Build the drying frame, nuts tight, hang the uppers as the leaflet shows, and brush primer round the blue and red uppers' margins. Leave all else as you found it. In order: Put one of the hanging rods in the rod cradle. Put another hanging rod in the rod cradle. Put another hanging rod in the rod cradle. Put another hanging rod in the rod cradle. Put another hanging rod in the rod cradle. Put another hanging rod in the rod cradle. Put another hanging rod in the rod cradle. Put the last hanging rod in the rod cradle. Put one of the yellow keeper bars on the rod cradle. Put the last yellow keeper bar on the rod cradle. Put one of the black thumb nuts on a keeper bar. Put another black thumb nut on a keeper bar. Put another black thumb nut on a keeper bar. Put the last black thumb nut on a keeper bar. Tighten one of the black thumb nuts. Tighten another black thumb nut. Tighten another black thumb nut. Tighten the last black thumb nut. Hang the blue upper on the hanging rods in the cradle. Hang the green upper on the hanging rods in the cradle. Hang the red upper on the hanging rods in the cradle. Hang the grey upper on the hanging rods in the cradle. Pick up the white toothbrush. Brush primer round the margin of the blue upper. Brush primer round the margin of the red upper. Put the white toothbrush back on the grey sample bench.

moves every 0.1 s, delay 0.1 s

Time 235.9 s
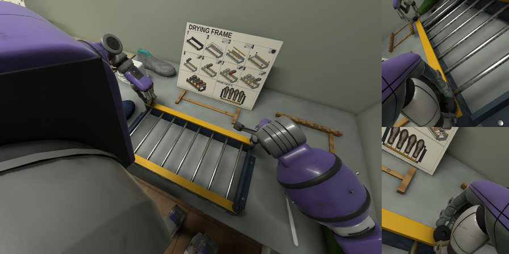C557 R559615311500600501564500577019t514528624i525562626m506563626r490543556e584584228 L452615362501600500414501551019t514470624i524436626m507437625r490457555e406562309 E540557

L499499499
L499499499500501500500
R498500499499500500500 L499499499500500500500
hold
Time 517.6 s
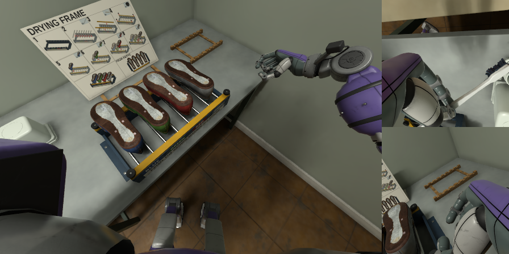C563 R559588351418558496499505600013t517527607i517567608m506544574r490540566e610570256 L343598259545522586466415540000t515462624i520448625m504448624r488449621e385550208 E506563

B514477500
Lm501505497 B516474500
B518471500
B520467500
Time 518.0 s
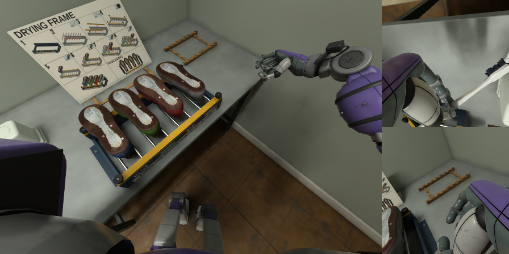C563 R559589351418557496499505600013t517527607i517567608m506544574r490540566e609570255 L343598259545522586466415540000t515462624i521447625m503448624r488449621e384550208 E506563

B521464500
B522463500
B522464500
B522464500
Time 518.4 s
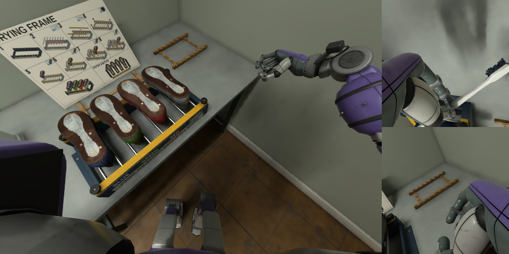C563 R558589351418557496499505600013t517527607i517567608m506544574r490540566e609570255 L343598259545522586466415540000t515462624i521447625m503448624r488449621e384550208 E506563

B522464500
B520466500
B519468500
B517472500
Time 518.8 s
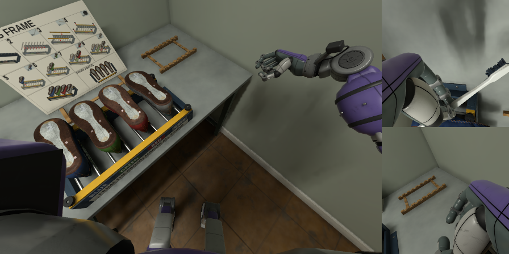C563 R559589351418557496499505600013t517527607i517567608m506544574r490540566e609570255 L343598259545522586466415540000t515462624i521447625m503448624r488449621e384550208 E506563

B516475500
B513480500
B510484500
B506489500
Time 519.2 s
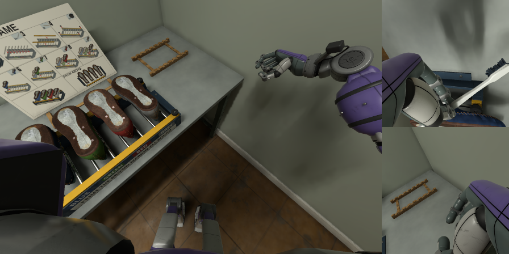C563 R558589351418557496498506600013t517527607i517567608m506544574r490540566e609570255 L343598259545523586466415540000t515462624i521447625m503448624r488449621e384550208 E506563

B503495500
hold
hold
hold
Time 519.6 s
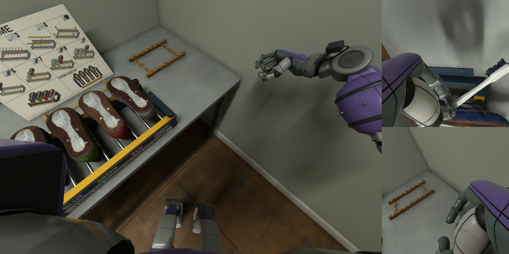C563 R558589351418557496498505600013t517527607i517567608m506544574r490540566e609570256 L343598259545522586466415540000t515462624i521447625m503448624r488449621e384550208 E506563

hold
L503498501
L512492508500503499500
L523485516500506498500
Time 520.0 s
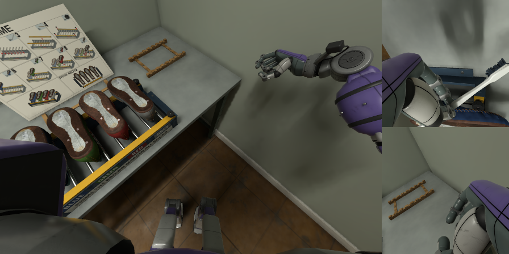C563 R558589351418557496498505600013t517527607i517567608m506544574r490540566e609570255 L343598259545522586466415540000t515462624i521447625m503448624r488449621e384550207 E506563

L532478523500508497500
L538474527500509496500
L540473528500510496500
L539474527500510496500
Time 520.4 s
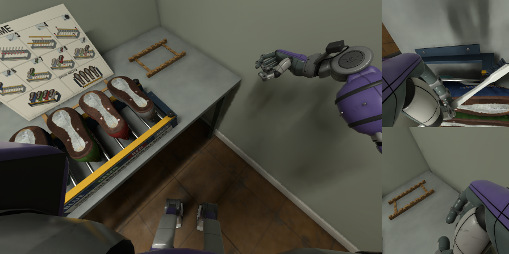C563 R559589351418557496498505600013t517527607i517567608m506544574r490540566e609570255 L356589268555521581467416544000t515462624i521447625m503448624r488449621e386549202 E506563

L535477524500509496500
L528481520500507497500
L515489511500504498500
L506496504
